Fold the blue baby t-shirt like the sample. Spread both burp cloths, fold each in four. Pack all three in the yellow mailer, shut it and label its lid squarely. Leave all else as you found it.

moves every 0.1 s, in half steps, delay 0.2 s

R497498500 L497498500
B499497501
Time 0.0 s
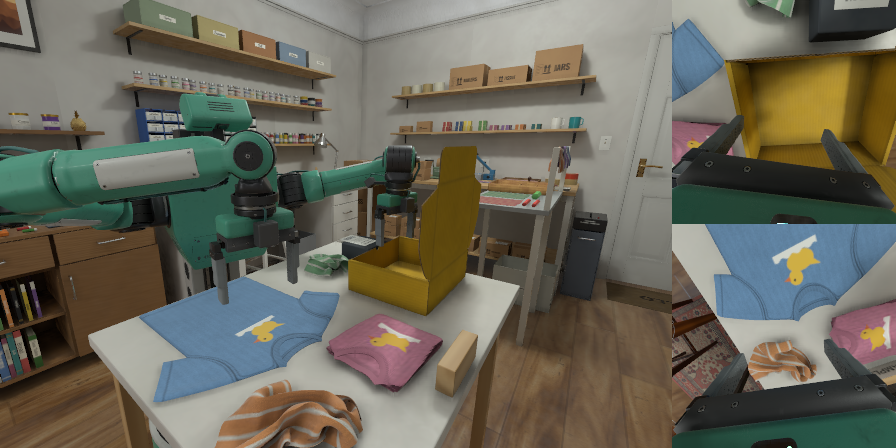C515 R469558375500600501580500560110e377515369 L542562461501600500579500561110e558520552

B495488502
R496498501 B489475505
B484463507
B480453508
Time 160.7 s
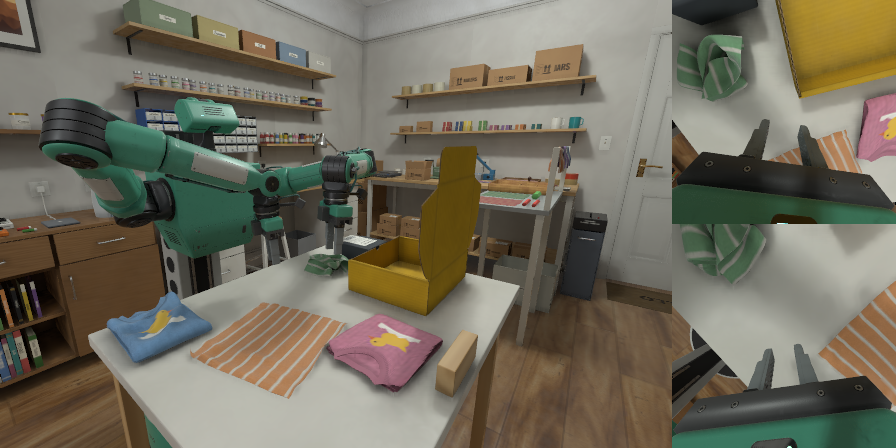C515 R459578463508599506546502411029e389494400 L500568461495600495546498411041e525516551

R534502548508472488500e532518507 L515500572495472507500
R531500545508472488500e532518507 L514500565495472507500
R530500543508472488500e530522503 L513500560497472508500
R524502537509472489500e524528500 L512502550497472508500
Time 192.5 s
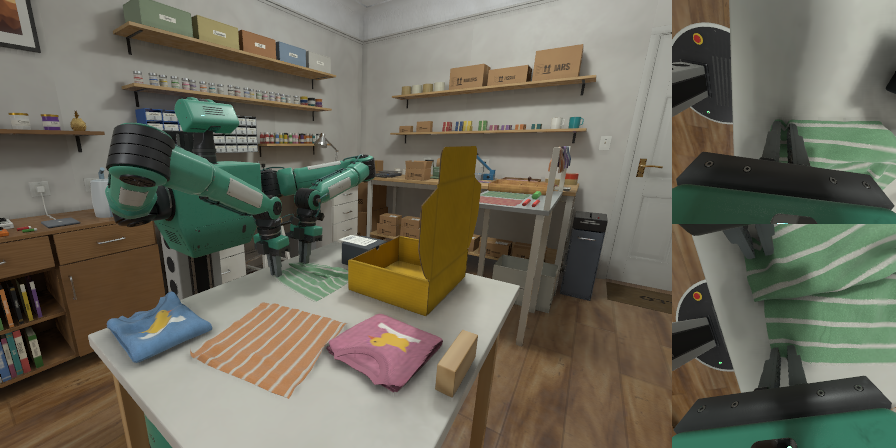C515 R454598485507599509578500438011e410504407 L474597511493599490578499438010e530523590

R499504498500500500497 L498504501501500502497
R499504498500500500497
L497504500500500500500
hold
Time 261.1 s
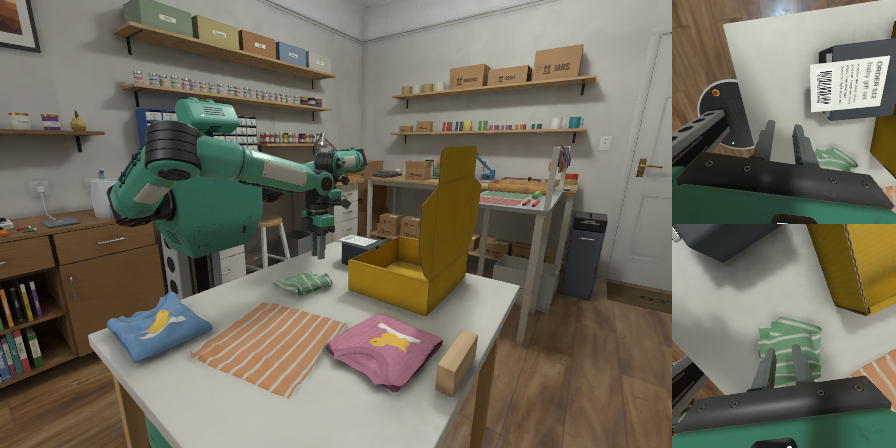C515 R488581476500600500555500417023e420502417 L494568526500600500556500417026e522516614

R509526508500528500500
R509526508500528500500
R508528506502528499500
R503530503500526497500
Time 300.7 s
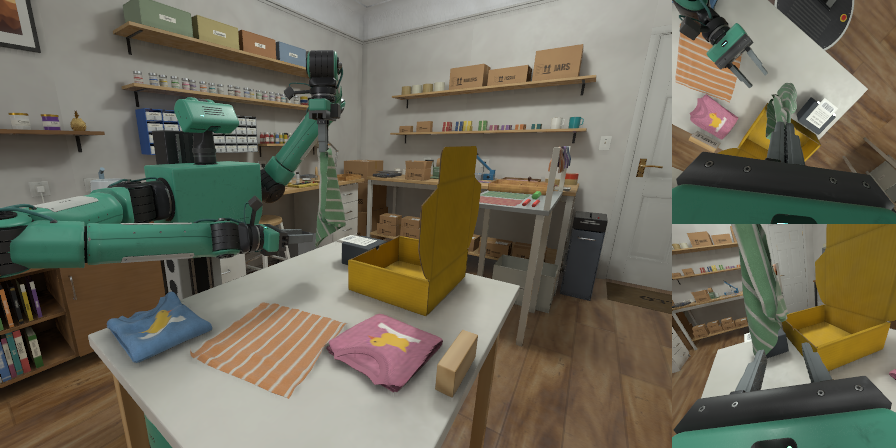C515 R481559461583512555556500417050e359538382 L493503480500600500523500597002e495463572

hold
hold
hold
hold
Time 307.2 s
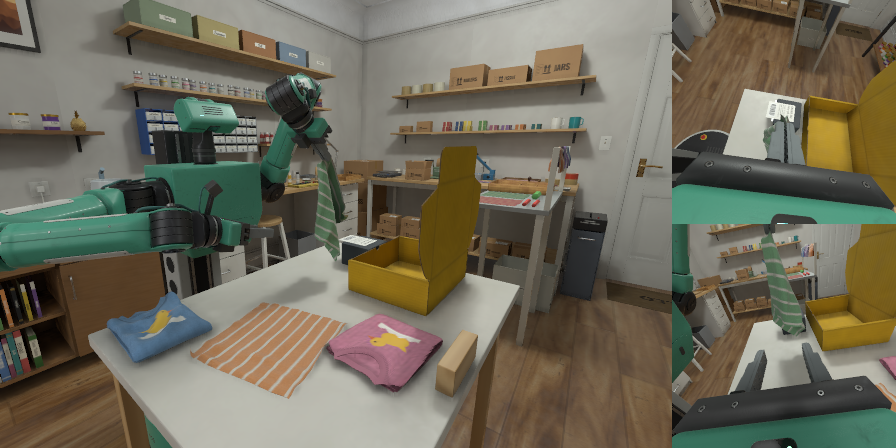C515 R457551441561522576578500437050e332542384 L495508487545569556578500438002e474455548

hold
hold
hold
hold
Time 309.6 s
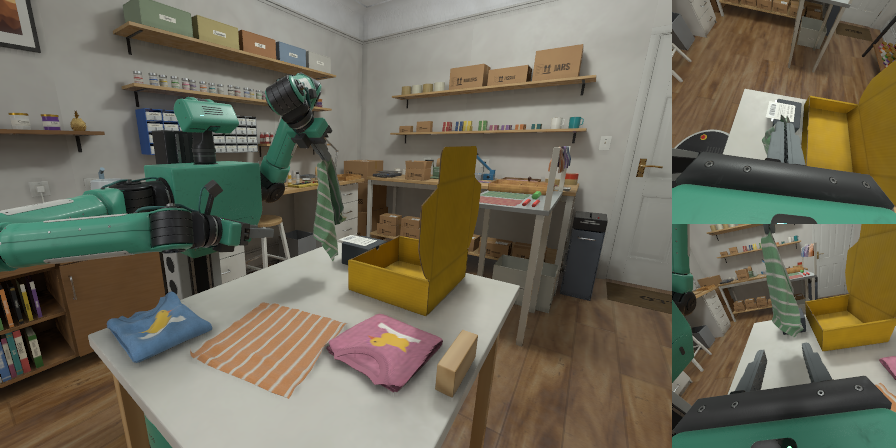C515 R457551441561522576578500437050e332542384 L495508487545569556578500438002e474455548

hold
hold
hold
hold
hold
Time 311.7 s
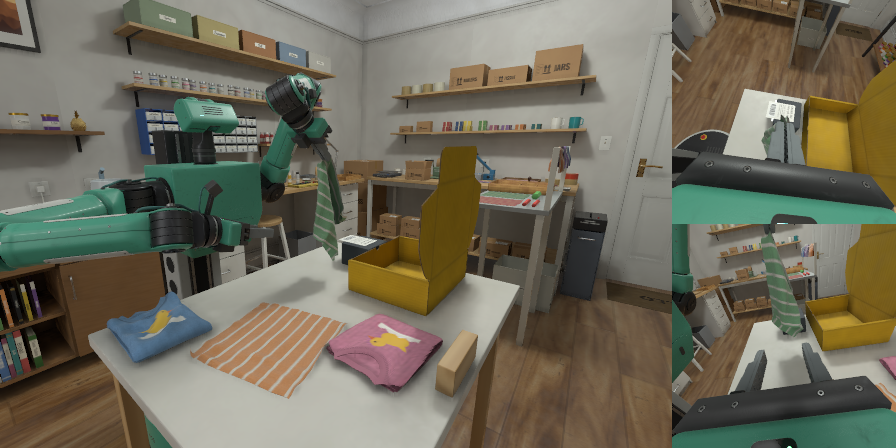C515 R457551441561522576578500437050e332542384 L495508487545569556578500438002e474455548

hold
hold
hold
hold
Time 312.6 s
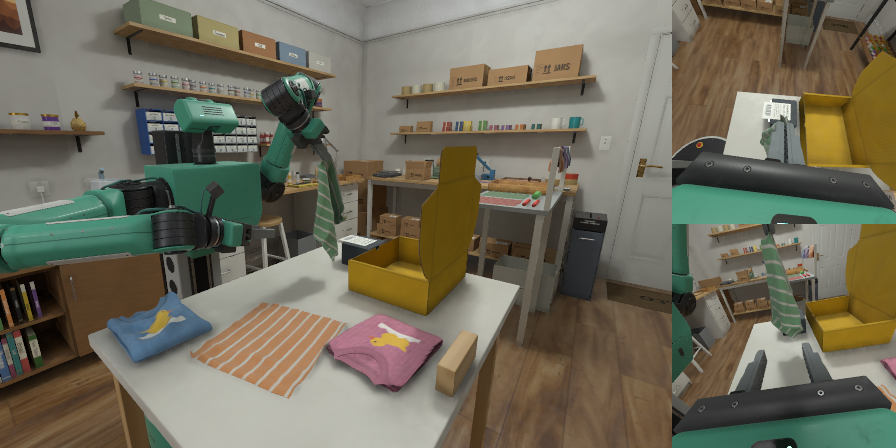C515 R458551442562521576578500437050e333542384 L495508487552569550569500428002e474454550

R510506515 L502498499500534500500
R510506518503500497500 L502498499498536501500
R511506519 L503500497498536501500
R513504518502500499500 L504500499499536498500e512502529
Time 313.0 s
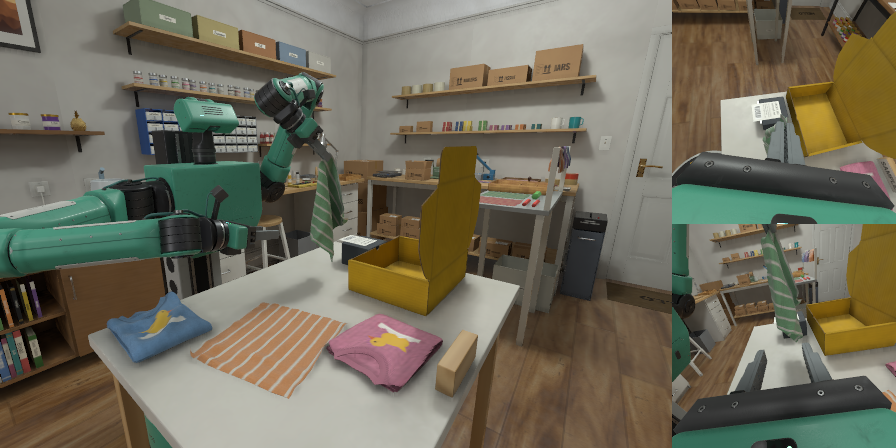C515 R460552445562518576578500437050e335544383 L496508486563569535549500413002e476453556

R512504516503500497500 L503498497499534498500
R509506516 L503496497500534500500
R509506516503500497500 L505498496498534501500
R510504515 L505500496498536501500e522508534
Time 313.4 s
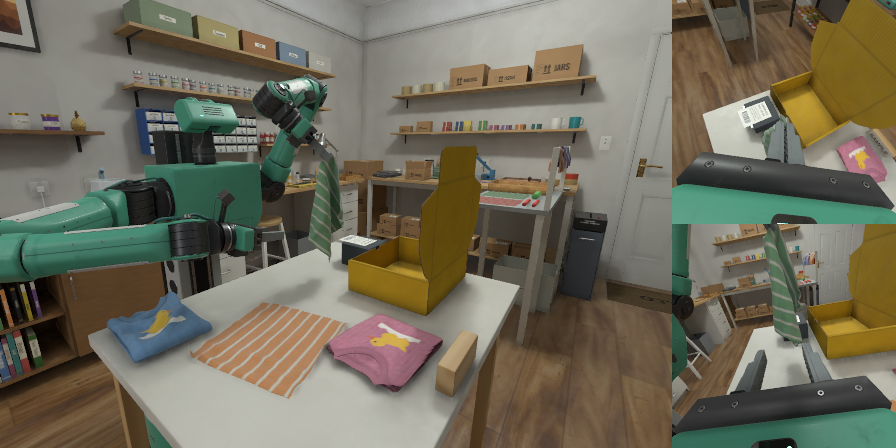C515 R462554448562516577578500437050e338546383 L496508485569569520527500404002e479453563

R509504513502500499500 L503500497500536500500
R506502510503500497500 L502498499500534500500
R505502509 L503498497500534500500
L505500496498536501500
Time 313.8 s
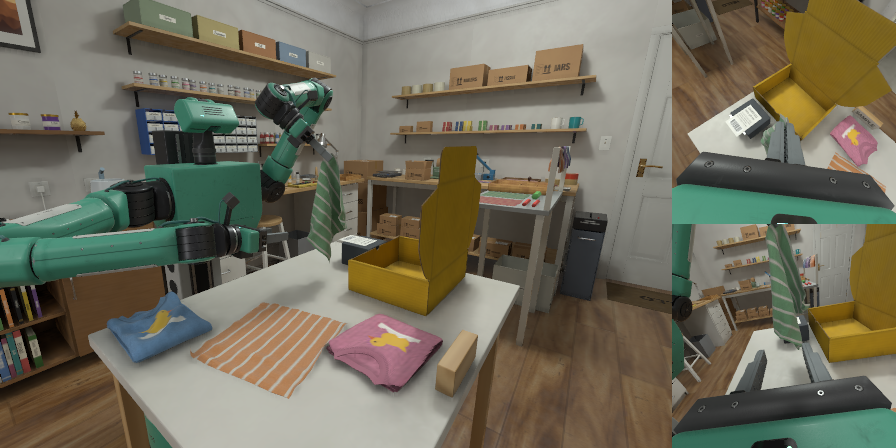C515 R464555451562513577578500437050e341548382 L497508483572569499499500400002e483455571

L504500499498536501500
R498498504500500500500 L503498500500534500500e527518537
L502498499500534500500
R498498501 L502498496500534500500
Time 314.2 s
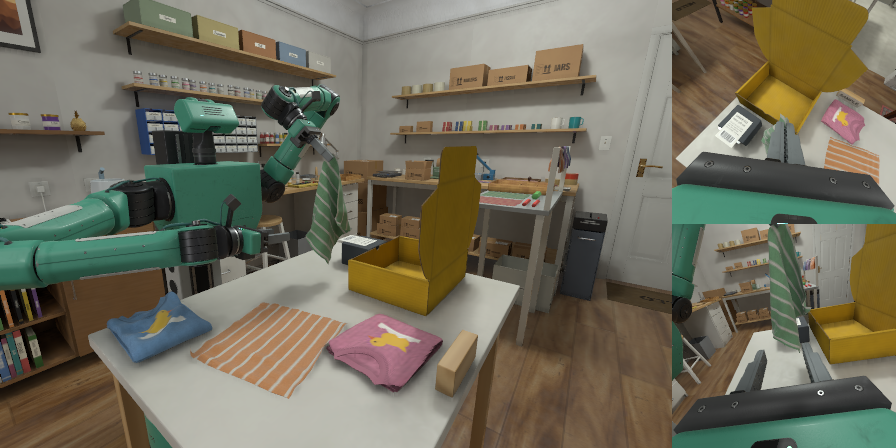C515 R465556451562512577578500437050e342549382 L498508482569570481473500404002e490459579

L503500497498536501500
L503500500498536501500
L503498500497536500500e528532539
L500498500500534500500
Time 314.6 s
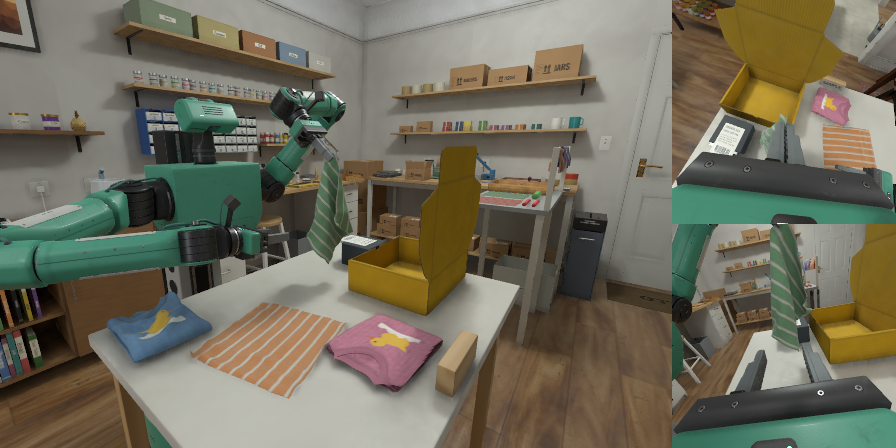C515 R465556451562512577578500437050e342549382 L499508481562570464450500413002e496464587

L500498500500534500500
L500498500500536500500
L501498502498534501500
L500498503498520501500
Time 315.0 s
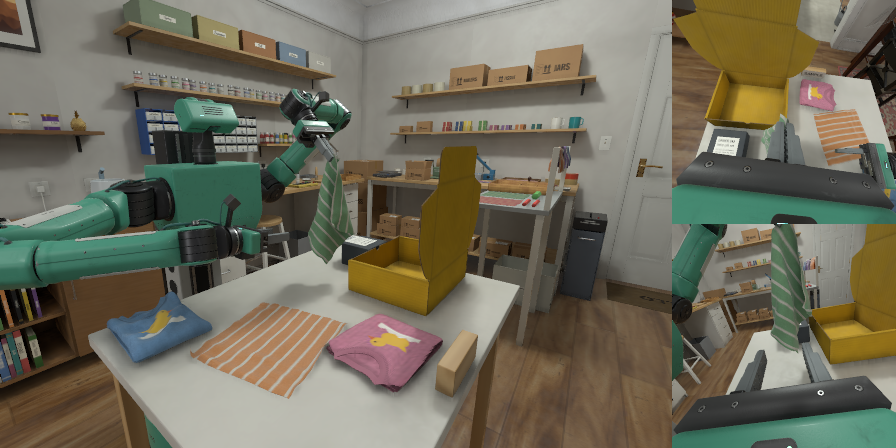C515 R464555451562512577578500437050e342549383 L499508481551570450430500429002e502471595

hold
hold
hold
hold
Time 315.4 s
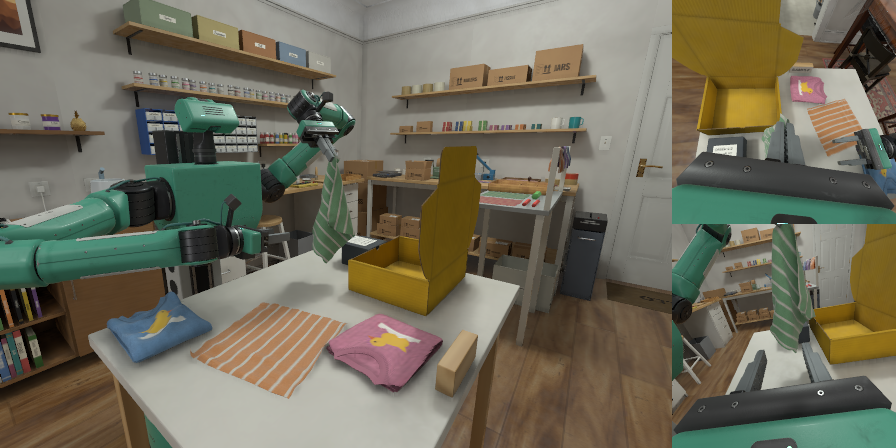C515 R465555451562512577578500437050e342549382 L500508481544570443421500438002e506476599

hold
hold
hold
hold
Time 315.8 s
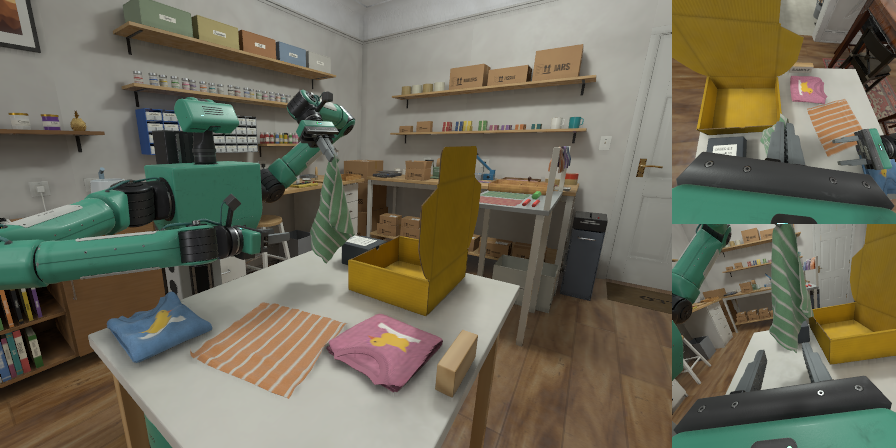C515 R465556451562512577578500437050e342549382 L500508481544570444422500438002e506476599

hold
hold
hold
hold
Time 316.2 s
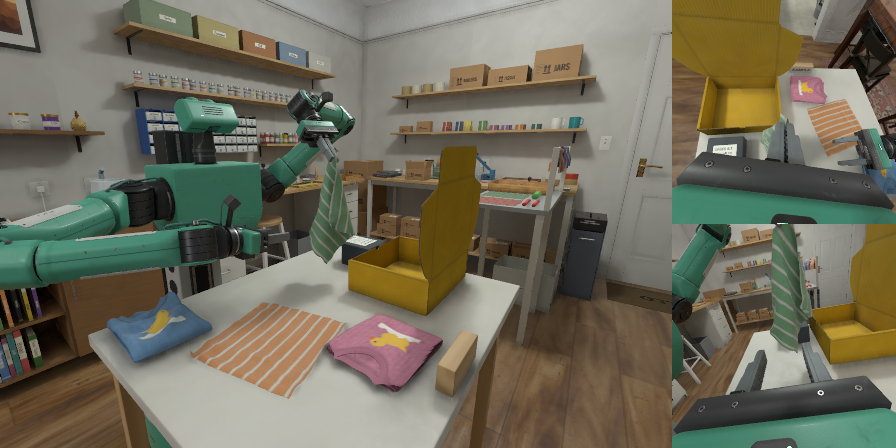C515 R465556451562512577578500437050e342549382 L500508481544570444422500438002e506476599

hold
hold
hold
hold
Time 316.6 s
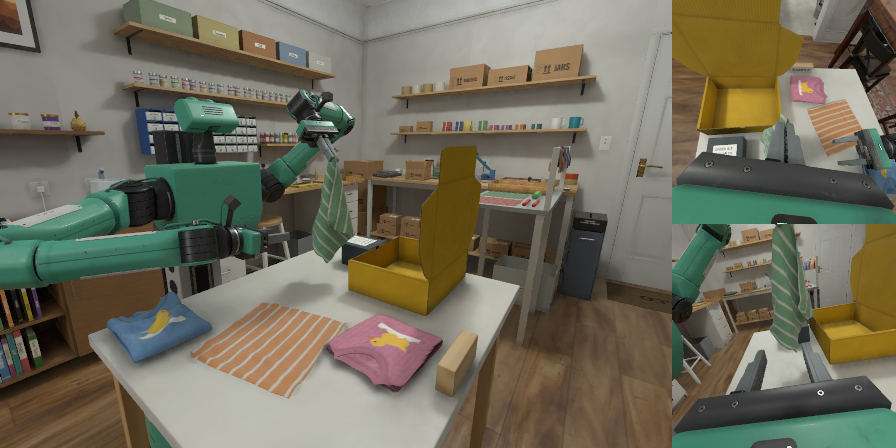C515 R465556451562512577578500437050e342549382 L500508481544570444422500438002e506476599

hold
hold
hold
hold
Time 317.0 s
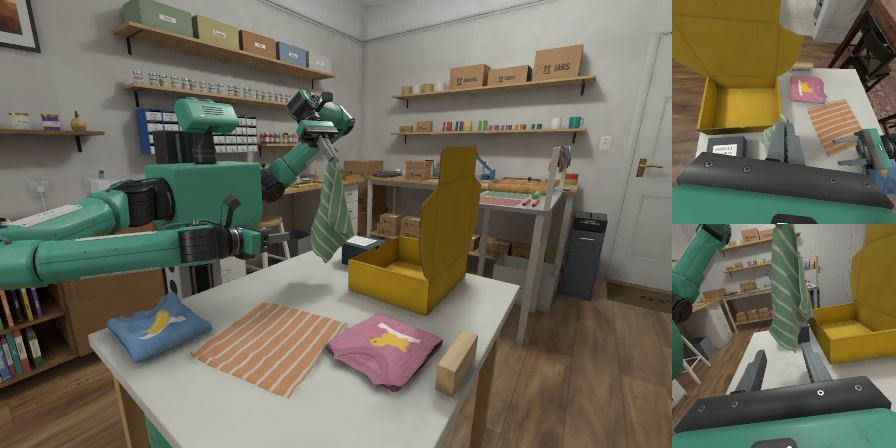C515 R465556451562512577578500437050e342549382 L500508481544570444422500438002e506476599

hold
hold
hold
R514494509495506504497
R530488516492510507496
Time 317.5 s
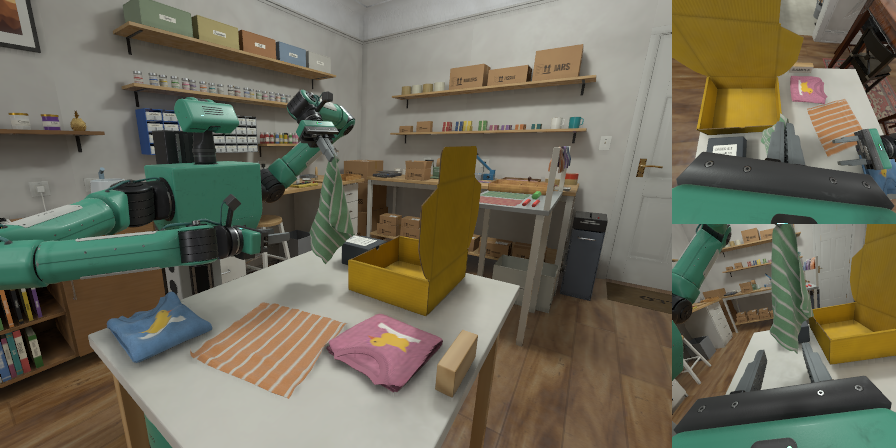C515 R465556451562512577578500437050e342549382 L500508481544570444422500438002e506476599

R542484521489512509500e547442493
R549482523491512511500e556428497
R555480527489512509500e564422500 Le497496500
R556480528489512509496
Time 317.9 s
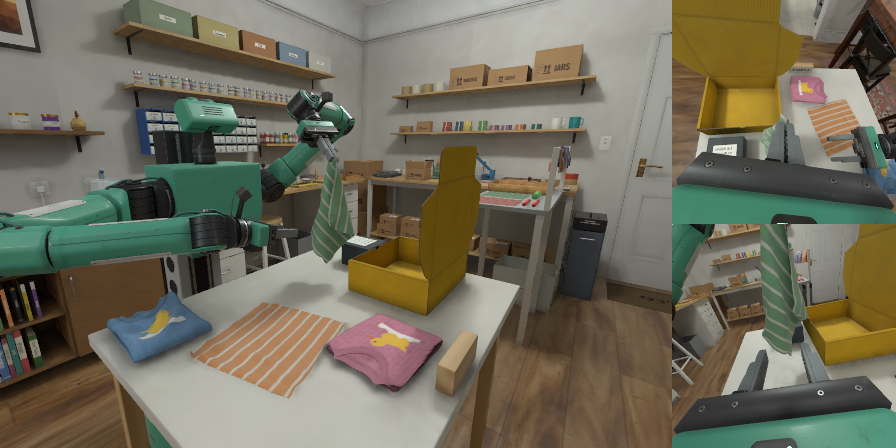C515 R472553454566519572573501432046e347543382 L500508481544570444422500438002e506476599

R555480529489514509500
R553484528489514509500
R549486526489512509500
R544490526489512509500
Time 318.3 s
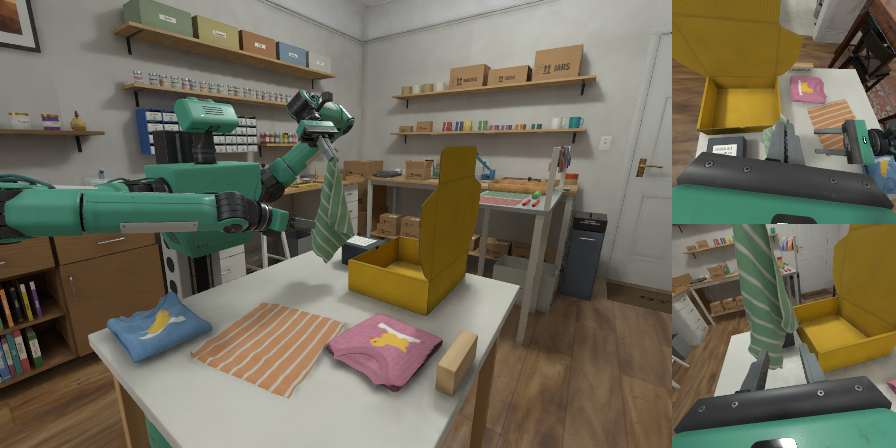C515 R484550460571529564567501426042e361525383 L500508481544570444422500438002e505475599

R536498527492508507500
R532504528497504503497
R532512528
R531514526
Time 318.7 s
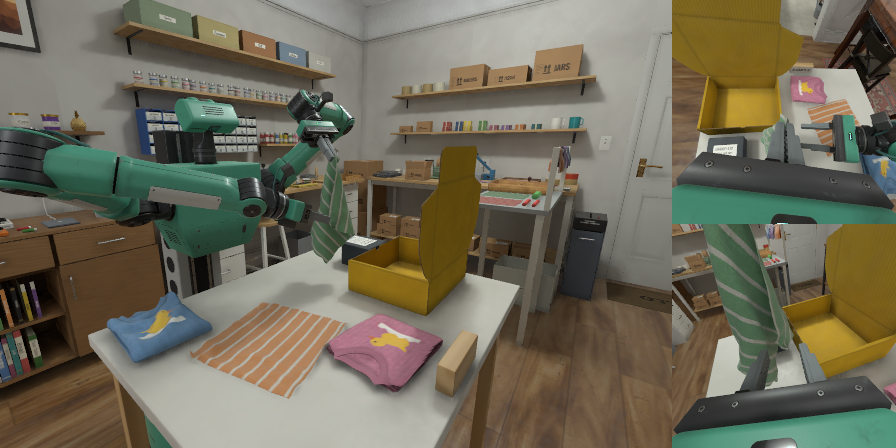C515 R493549466573536558562500422042e373506389 L500508481544570444422500438002e505475599

R528516526
R524514522
R516512518
R509508511
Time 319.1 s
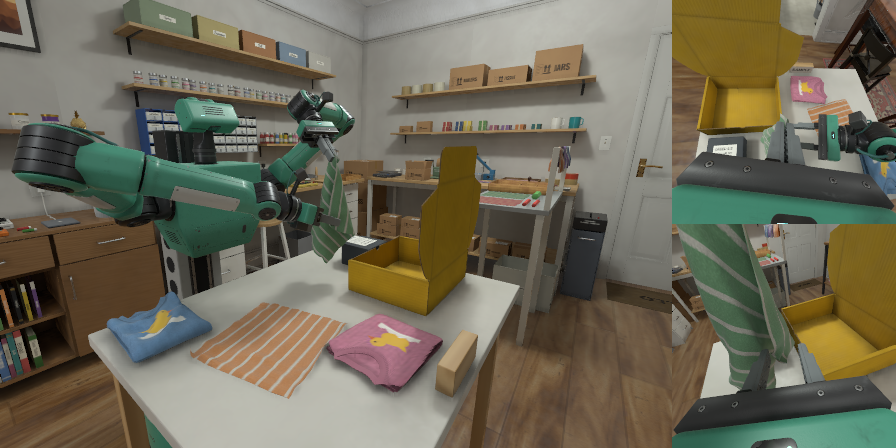C515 R500552471573536558562500422039e383504393 L500508481544570444422500438002e505475599

R504502505
hold
hold
hold
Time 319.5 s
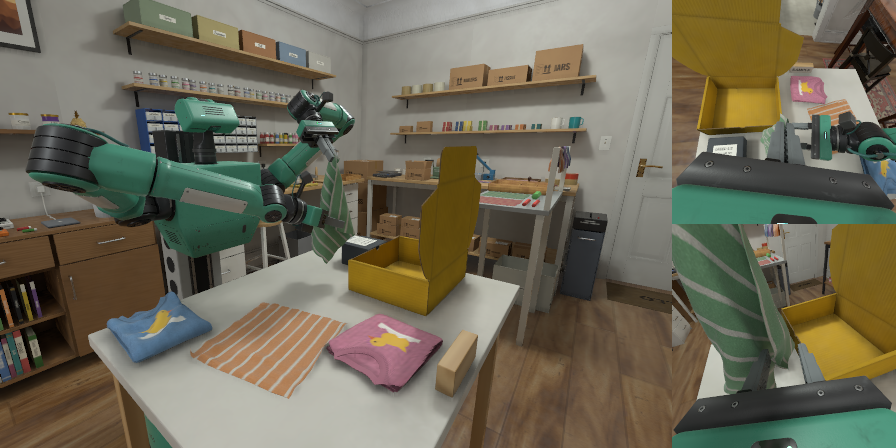C515 R502554473573536558562500422039e387504394 L500508481544570444422500438002e505475599

hold
hold
hold
R497498500
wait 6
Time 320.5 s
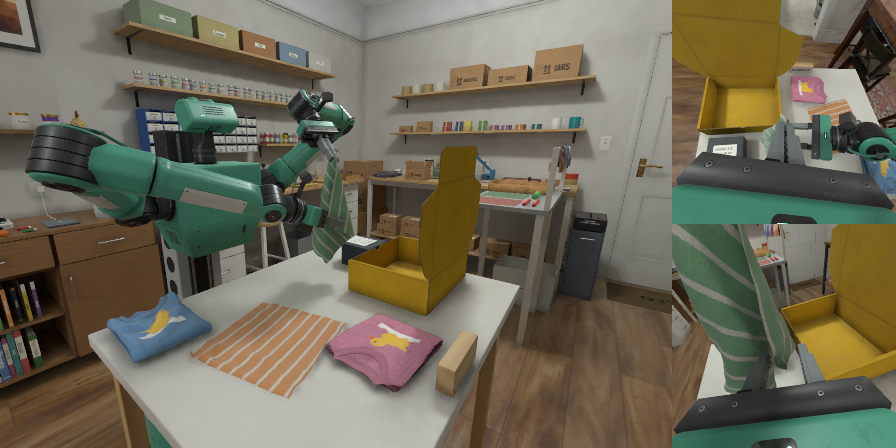C515 R502554473573536558562500422039e387504394 L500508481544570444422500438002e505475599

R497498503500500500491
R497498503500500500481
hold
R498496504500500500490
hold
R498496504
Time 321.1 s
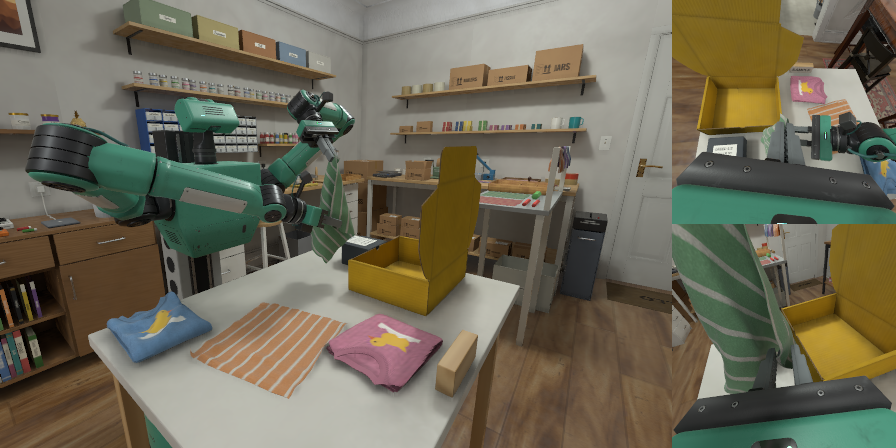C515 R502554473573536558562500422020e387504394 L500508481544570444422500438002e505475599

R497498503
R497498503500500500495
R497498503499500498495
hold
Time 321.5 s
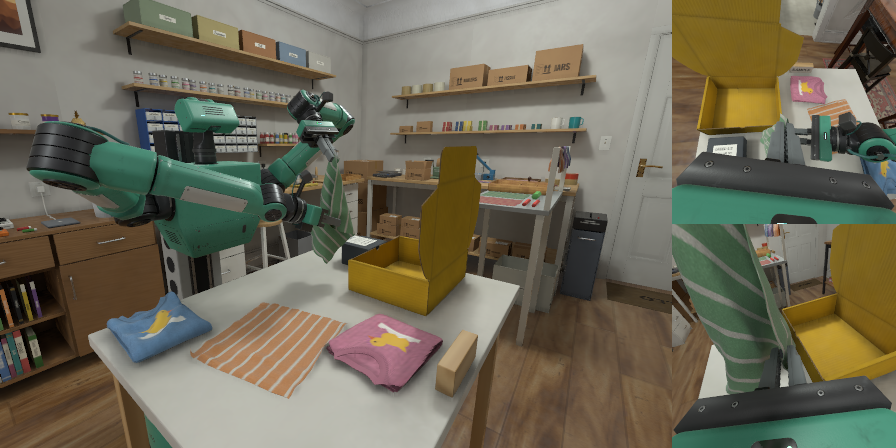C515 R502553473573536558562500422010e387503395 L500508481544570444422500438002e505475599

hold
hold
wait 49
R503494503487490503500 L492502507
R507490505476480505500 L486508512
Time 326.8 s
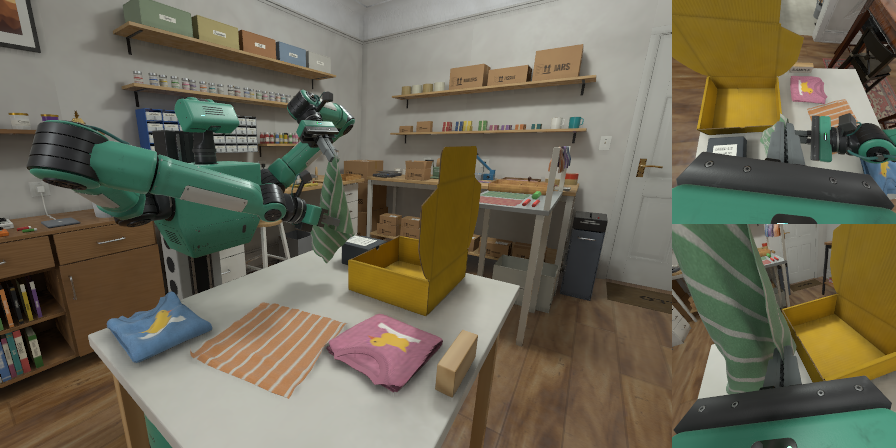C515 R501553474573536558562500422002e387503395 L500508481544570444422500438002e505475599

R511486506470478508500 L482510519
R514488507470478508500 L479512521
R515486508468476506500 L477512522
R517486507468476506500 L477514522
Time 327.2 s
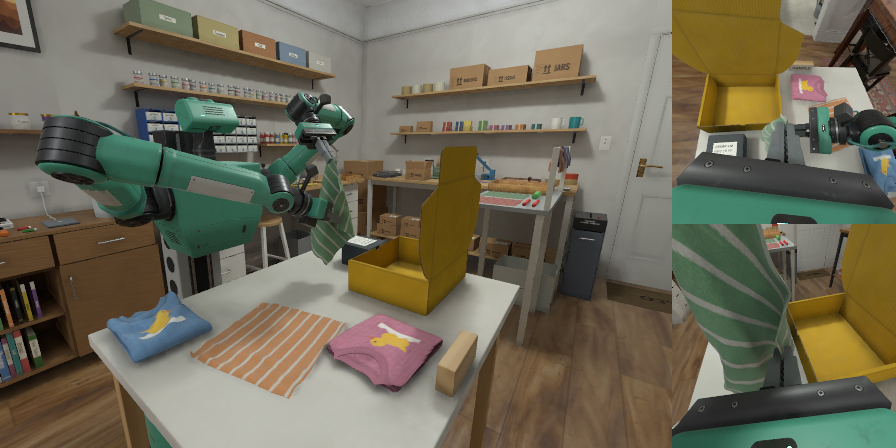C515 R503552474565547559570491430002e390500397 L498510483544570444422500438002e505476601

R517484507468478506500 L476514524
R515482508468478506500 L473516524
R514482507467478508500e538470544 L473516524e495500512
R512484505468478506500e539470545 L477516522e493500514
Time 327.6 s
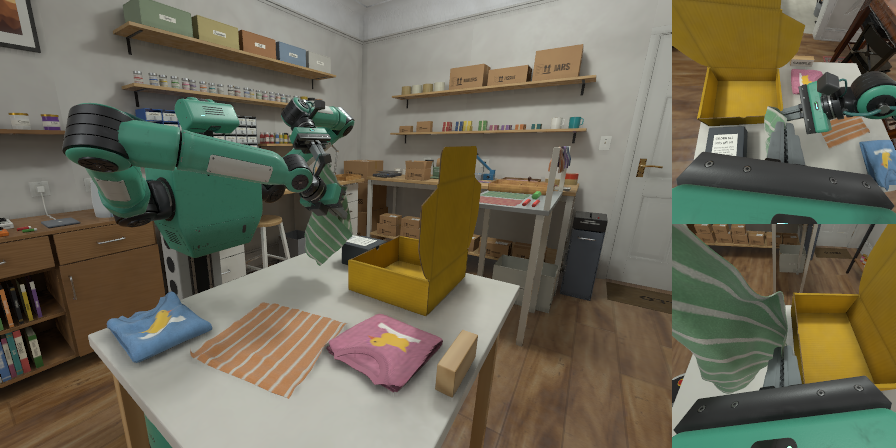C515 R507550475552563557582481446002e397495403 L493513488544570443422500438002e505477604

R508486506470478508500 L479516521
R507486505470476508500 L480516520
R505486503473474505500 L482516519503498497500
R503486503479470503500 L482518519506496495500
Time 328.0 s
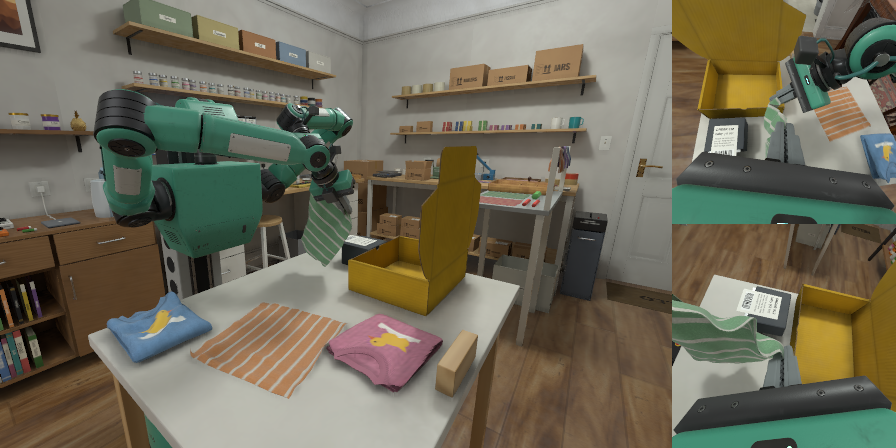C515 R510547477540578548591475466002e404489412 L489517492544570443422500438002e504477607

R500486503480470501500 L482518516508494493500
R501486502480468501500 L482518516508494493500
R500486503481468503500 L482520519508492493500
R500486503481468503500 L483522520508492493500
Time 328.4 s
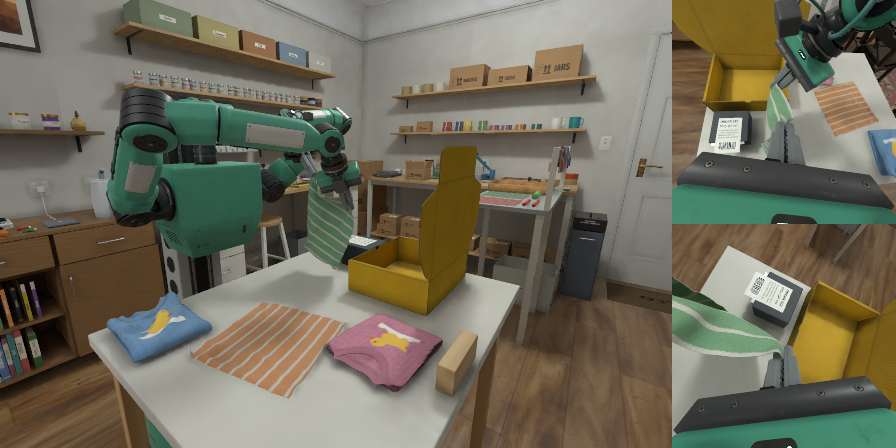C515 R511544477528587541596474490002e410488418 L486521496548570447423504436002e503475607

R500486503481468503500 L483522517508494493500
R501486502481468503500e526496533 L483520517508494493500e499490477
R501486502481468503500 L485520516508494493500e506496471
R500486503480468501500 L485520516508494493500e505496469
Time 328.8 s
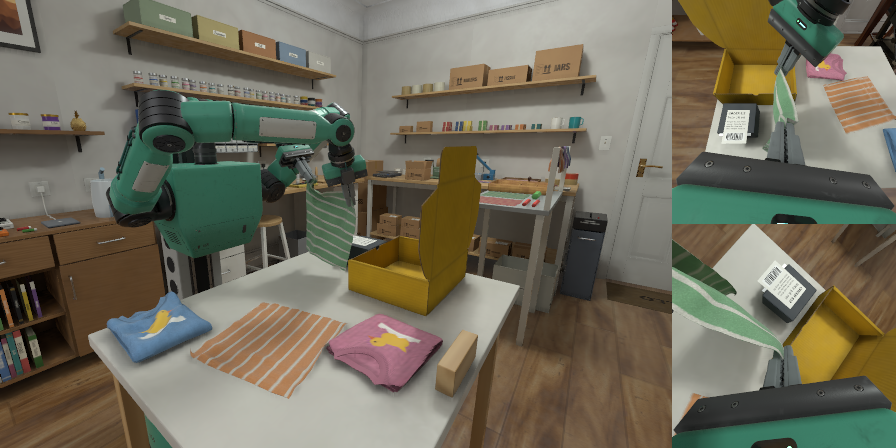C515 R512541478517592534596476517002e416488424 L483526500554570453427511432002e500472604

R498488501480468501500 L485520513506492492500
R498488501481470503500 L485518513506492492500
R498488501481470503500 L486516512508494493500
R498490501480468501500 L489514512508494493500
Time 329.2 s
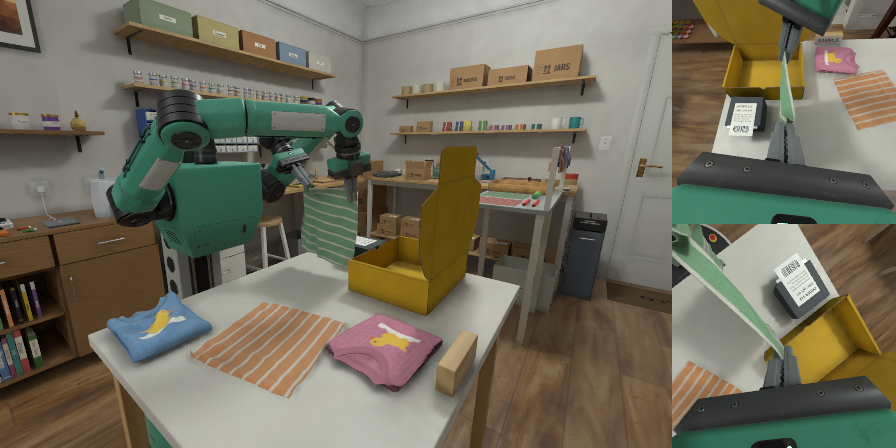C515 R513539478509597524589482542002e421486431 L480530503560569459431518429002e500469598

R498490501480468501500 L491512511506494495500
R497492500481468503500 L491508508506492495500
R497494500481468503500 L491506505508492493500
R497496500483470502500 L493504504508494493500
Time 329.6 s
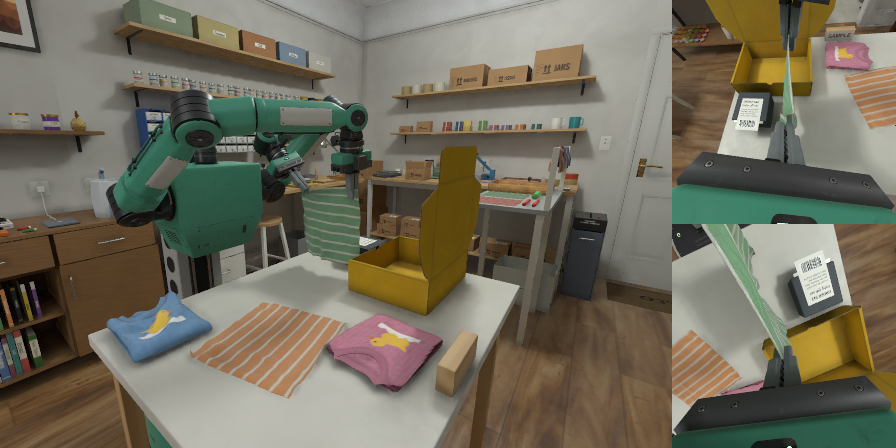C515 R513537478503599512577490563002e425485437 L478534506565568465436524427002e497466593

R497496497487482501500 L496502501505496496500
R497498500
hold
L496498501
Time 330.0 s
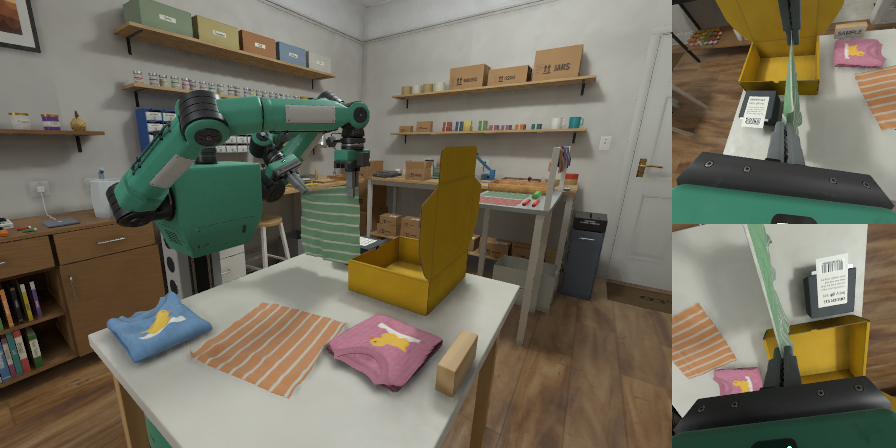C515 R513536478500600500563500578002e427485442 L478535506569567471440530426002e494463588

hold
hold
hold
hold
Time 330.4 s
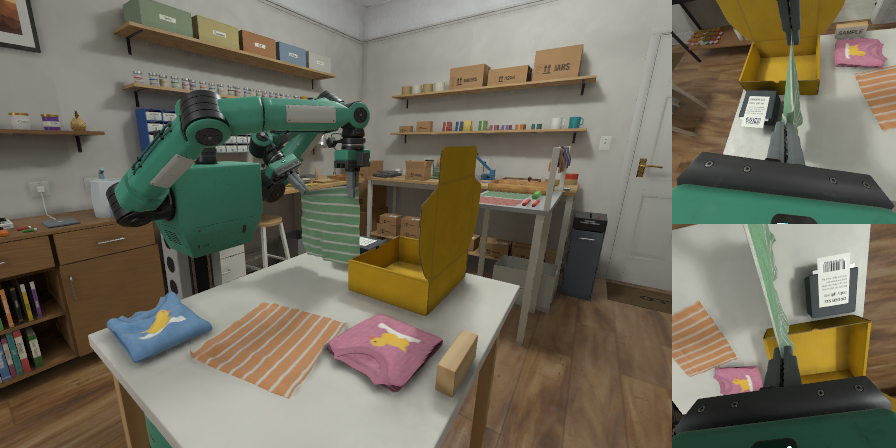C515 R513537478500600500563500578002e427485442 L478535507569567471440530426002e494462587

hold
hold
hold
hold
